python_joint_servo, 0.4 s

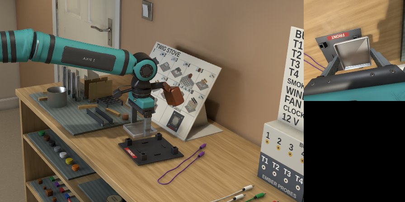R joints 32 0 104 1 75 -8, 567 -313 77, 1 1 -100, 41 91 1, 91. Base. Camera -669 -1296 795, 74 56 -36, 62 -79 4
arm.servo_j([0.558, 0.007, 1.813, 0.015, 1.316, -0.141])
arm.gripper.move(0.091)
base.move(0.000, 0.000, 0.000)

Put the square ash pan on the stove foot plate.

arm.servo_j([0.627, 0.060, 1.798, 0.006, 1.274, -0.184])
arm.gripper.move(0.080)
